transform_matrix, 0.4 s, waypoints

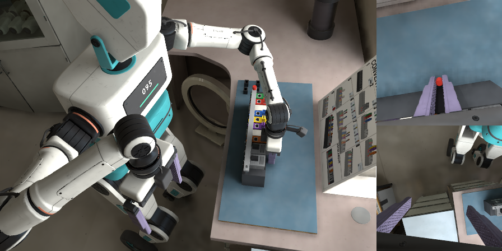R 360 -275 412, 0 0 -100, 0 100 0, 128. L 483 182 27, 0 0 -100, 29 -96 -1, 15. Base. Camera 658 -513 1138, -38 50 -78, 87 48 -11
right matrix: -1.000 0.000 0.000 0.360 0.000 1.000 0.000 -0.275 0.000 0.000 -1.000 0.412; gripper: 0.128
left matrix: 0.958 0.287 -0.002 0.483 0.287 -0.958 0.005 0.182 -0.001 -0.005 -1.000 0.027; gripper: 0.015
base: 0.000 0.000 0.000

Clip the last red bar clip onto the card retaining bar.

left matrix: 0.958 0.288 0.001 0.477 0.288 -0.958 0.004 0.164 0.002 -0.004 -1.000 0.146; gripper: 0.000
